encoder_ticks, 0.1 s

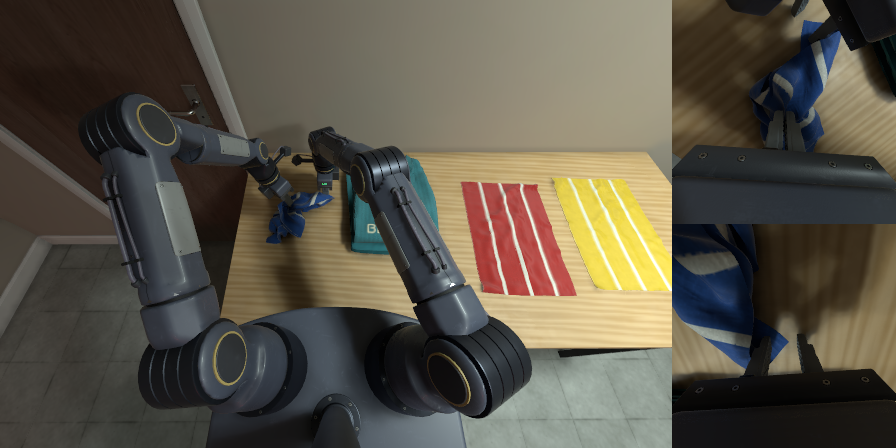R joints -22 90 -13 37 -6 64 -66, 611 34 813, -5 0 -100, 100 0 -5, 33. L joints 5 56 1 86 -8 37 -41, 538 154 865, 2 -27 -96, -68 -71 19, 3. Torso joints 594. Base. Head 0 60. Camera 40 1 1591, 49 0 -87, 0 -100 0
1796,3072,1903,2464,1985,2772,1301,33,2101,2686,2058,3023,1953,2471,1585,3,594,0,0,2048,2047,2734

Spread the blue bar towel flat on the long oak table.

1797,3077,1904,2458,1985,2775,1300,31,2101,2686,2058,3023,1953,2472,1585,0,594,0,0,2048,2048,2734
